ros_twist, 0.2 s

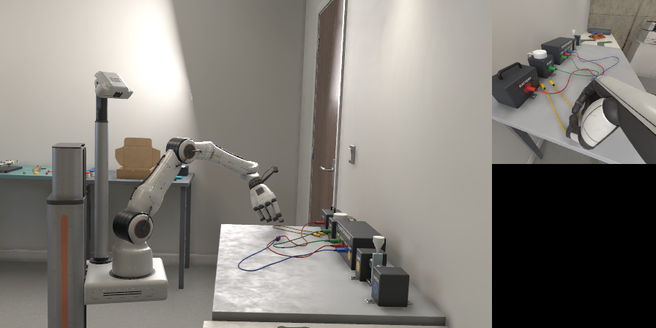R 702 169 28, 50 -13 -86, -22 -97 2, 0, tips 24 54 155, 26 80 157, 9 62 105, -14 57 93, -30 55 85. Base. Camera 14 -1872 507, 24 96 -11, 97 -24 3

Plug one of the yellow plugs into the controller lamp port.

twist: {linear: {x: 0.001, y: 0.034, z: -0.069}, angular: {x: 0.01, y: 0.02, z: 0.01}}
gripper: {position: 0.000}
thumb: {thumb_x: 0.000, thumb_y: 0.000, thumb_z: 0.000}
index: {index_x: 0.000, index_y: 0.000, index_z: 0.000}
middle: {middle_x: 0.000, middle_y: 0.000, middle_z: 0.000}
ring: {ring_x: 0.000, ring_y: 0.000, ring_z: 0.000}
little: {little_x: 0.000, little_y: 0.000, little_z: 0.000}
cmd_vel: {linear: {x: 0.000, y: 0.000}, angular: {z: 0.00}}
